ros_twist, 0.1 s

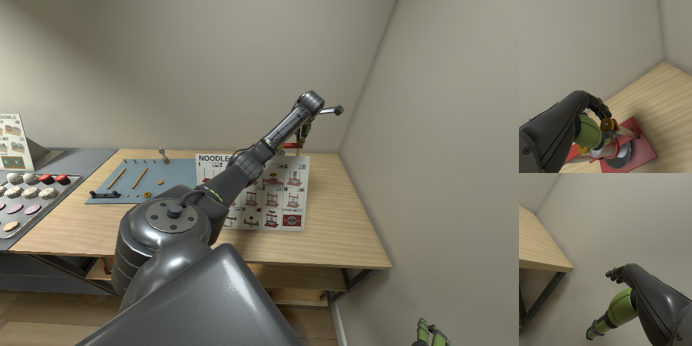R 368 -135 71, 58 0 -81, 81 -2 58, 96, tips 15 -12 123, 21 106 124, 4 106 125, -13 107 122, -28 104 102. L 624 461 239, 0 -1 -100, -64 -77 1, 23, tips 15 -28 125, 23 -65 125, 6 -67 126, -10 -40 66, -21 -39 60. Base. Head 51 43. Camera 75 65 645, 46 57 -68, 78 -63 0

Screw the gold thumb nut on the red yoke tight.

right_twist: {linear: {x: -0.004, y: 0.001, z: 0.002}, angular: {x: 0.00, y: 0.00, z: 0.00}}
right_gripper: {position: 0.096}
right_thumb: {thumb_x: 0.000, thumb_y: 0.000, thumb_z: 0.000}
right_index: {index_x: 0.000, index_y: 0.000, index_z: 0.000}
right_middle: {middle_x: 0.000, middle_y: 0.000, middle_z: 0.000}
right_ring: {ring_x: 0.000, ring_y: 0.000, ring_z: 0.000}
right_little: {little_x: 0.000, little_y: 0.000, little_z: 0.000}
left_twist: {linear: {x: -0.010, y: 0.001, z: 0.002}, angular: {x: -0.02, y: -0.01, z: -1.99}}
left_gripper: {position: 0.005}
left_thumb: {thumb_x: 0.002, thumb_y: -0.061, thumb_z: -0.016}
left_index: {index_x: -0.005, index_y: 0.027, index_z: -0.008}
left_middle: {middle_x: 0.000, middle_y: 0.029, middle_z: -0.011}
left_ring: {ring_x: 0.000, ring_y: 0.000, ring_z: -0.015}
left_little: {little_x: 0.004, little_y: 0.000, little_z: -0.016}
cmd_vel: {linear: {x: 0.000, y: 0.000}, angular: {z: 0.00}}
head: {pan: 0.00, tilt: 0.00}
